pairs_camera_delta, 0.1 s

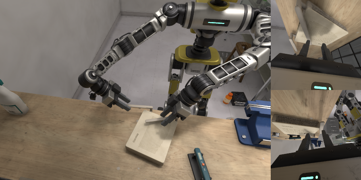R -36 64 744, 71 52 47, -5 -63 77, 40. L 119 119 685, -54 66 52, -7 59 -81, 40. Camera 675, -2 -67 -74

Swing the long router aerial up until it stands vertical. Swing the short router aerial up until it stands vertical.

R: position x=-1 y=-11 z=+9 rotation rx=+6.4 ry=+5.7 rz=+0.1 | L: position x=-12 y=-12 z=+12 rotation rx=+8.7 ry=-8.5 rz=-7.4
